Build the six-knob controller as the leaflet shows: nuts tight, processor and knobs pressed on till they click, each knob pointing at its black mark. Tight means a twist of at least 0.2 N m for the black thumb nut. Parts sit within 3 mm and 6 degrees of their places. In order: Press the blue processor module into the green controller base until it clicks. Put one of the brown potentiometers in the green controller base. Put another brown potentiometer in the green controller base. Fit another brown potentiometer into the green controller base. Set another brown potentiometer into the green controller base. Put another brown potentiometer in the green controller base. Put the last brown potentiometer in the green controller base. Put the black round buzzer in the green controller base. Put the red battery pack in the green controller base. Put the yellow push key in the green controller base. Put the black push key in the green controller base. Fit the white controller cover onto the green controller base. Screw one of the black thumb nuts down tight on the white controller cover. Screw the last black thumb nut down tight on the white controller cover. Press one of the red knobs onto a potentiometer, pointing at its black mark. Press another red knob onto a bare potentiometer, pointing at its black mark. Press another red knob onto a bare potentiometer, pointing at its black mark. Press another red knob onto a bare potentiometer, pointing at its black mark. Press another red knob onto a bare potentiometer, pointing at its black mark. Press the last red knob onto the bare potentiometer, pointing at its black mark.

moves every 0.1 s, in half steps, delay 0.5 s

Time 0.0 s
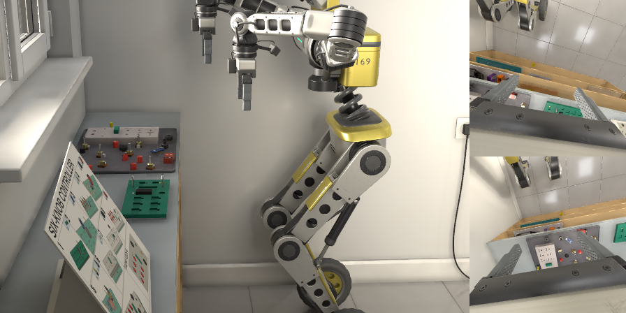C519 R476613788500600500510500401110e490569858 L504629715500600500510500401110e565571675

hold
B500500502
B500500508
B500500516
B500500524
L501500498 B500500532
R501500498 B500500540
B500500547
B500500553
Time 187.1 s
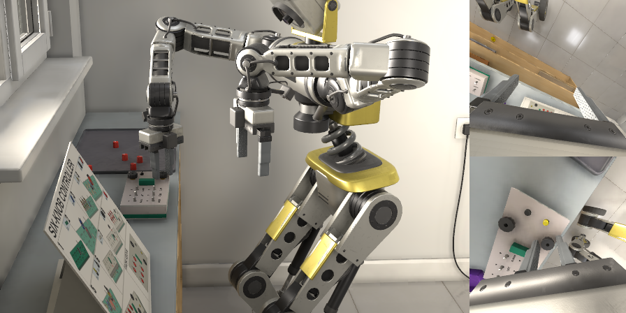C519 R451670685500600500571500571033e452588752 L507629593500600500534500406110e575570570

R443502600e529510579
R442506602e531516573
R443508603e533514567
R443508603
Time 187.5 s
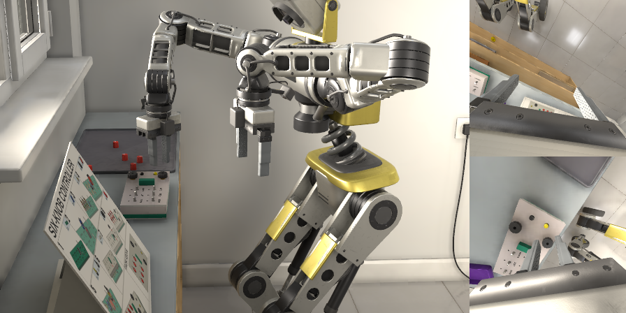C519 R446661693500600499571501571030e455584764 L507629593500600500534500406110e575570570

R442508602
R445512597
R450518588
R460530573
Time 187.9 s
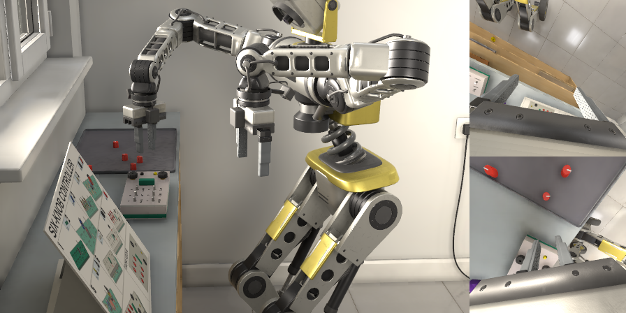C519 R434661715500600499571500571030e462586781 L507629593500600500534500406110e575570570

R470536553
R483526530
R491510511
hold
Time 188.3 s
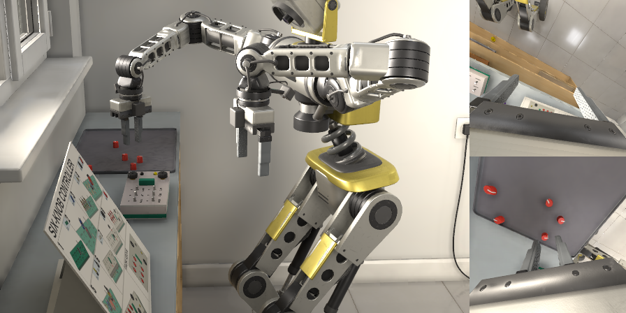C519 R423663736500600499571500571030e468590790 L507629593500600500534500406110e575570570

hold
hold
R501520498
R500538497
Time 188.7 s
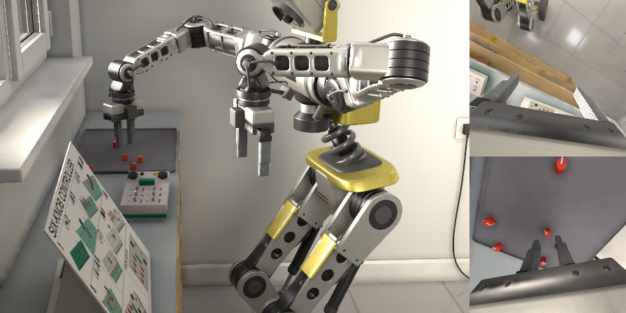C519 R417669746500600499571500571030e469593791 L507629593500600500534500406110e575570570

R498544499
R500536500e492506491
R502522501e493500492
R498508499
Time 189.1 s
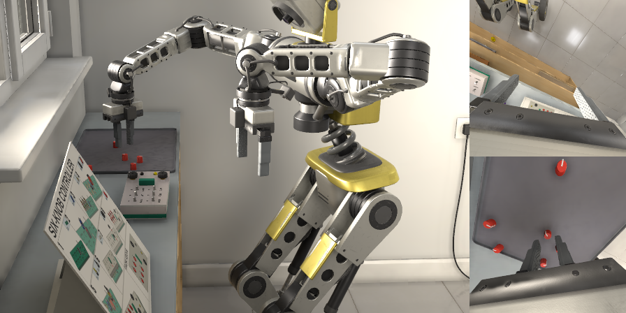C519 R417671746500600500571500571030e469593791 L507629593500600500534500406110e575570570

R500502500
hold
hold
hold
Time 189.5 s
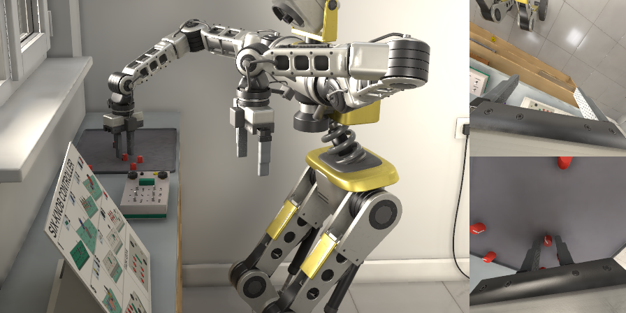C519 R417679746500600500571500571030e467595789 L507629593500600500534500406110e575570570

R500500500500500500470
hold
hold
hold
hold
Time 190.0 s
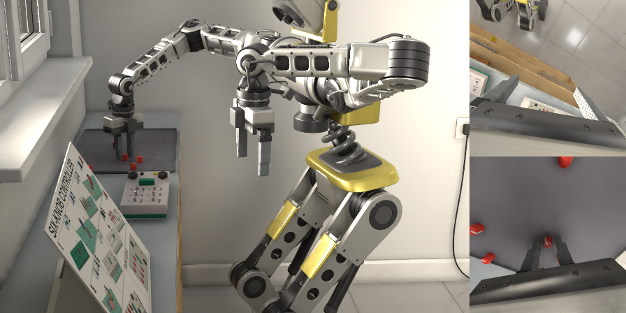C519 R417679746500600500571500571030e467595789 L507629593500600500534500406110e575570570

hold
R500464497
R502430491
R513422464500494500500
R524438435501488498500
R532458408501484498500
R539478393501482498500
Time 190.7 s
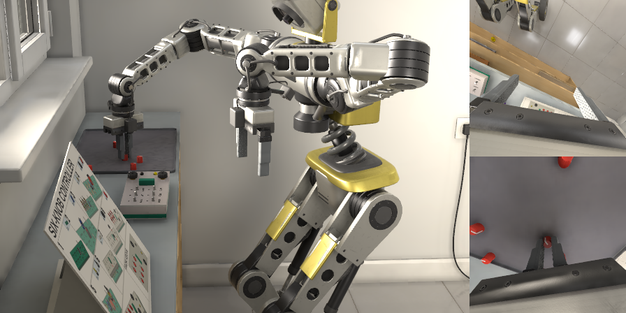C519 R417678746500600500571500571016e468594790 L507629593500600500534500406110e575570570

R541490384500480500500e463476437
R542496383500480500500
R541496382500480500500
R542498383498480499500
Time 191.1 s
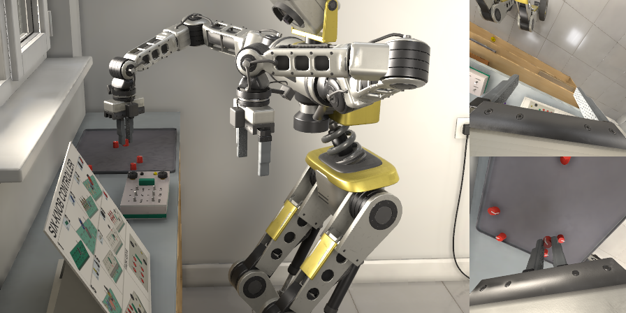C519 R420663736500600500567500575016e466589787 L507629593500600500534500406110e575570570

R542496383498480499500
R542496383498480499500
R541496382499478502500
R541498384499480502500e491496396
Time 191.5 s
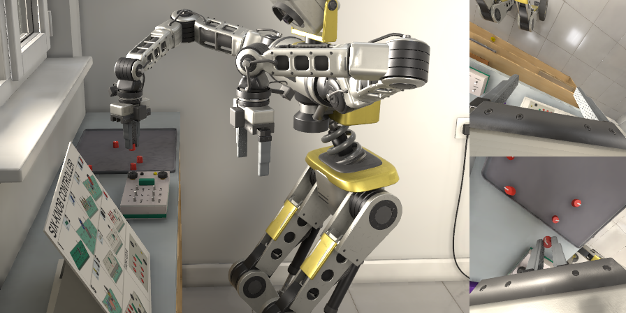C519 R429661711500600501555499584016e457585771 L507629593500600500534500406110e575570570

R540506389500482500500e498504396
R536516398498484499500e504514406
R528528420498488499500
R521532442499492502500
